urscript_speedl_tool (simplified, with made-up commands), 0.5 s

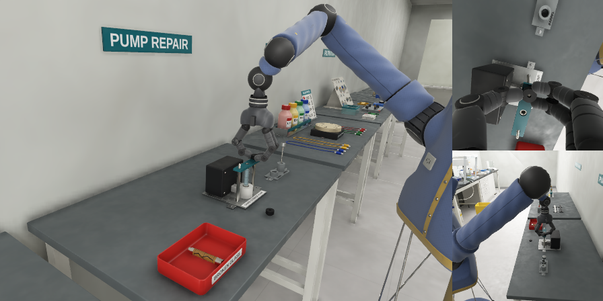R 109 343 971, 0 100 0, 92 0 -39, 12, tips 0 -18 157, 15 16 159, -15 16 159. Camera 1289, 1 31 95, 100 -4 0

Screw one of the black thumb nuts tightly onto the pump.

speedl(in_tool([0.005, 0.002, 0.000, 0.00, 0.00, 1.82]), a=5)
rq_move(255)
set_thumb([0.000, 0.000, 0.000])
set_index([0.000, 0.000, 0.000])
set_middle([0.000, 0.000, 0.000])
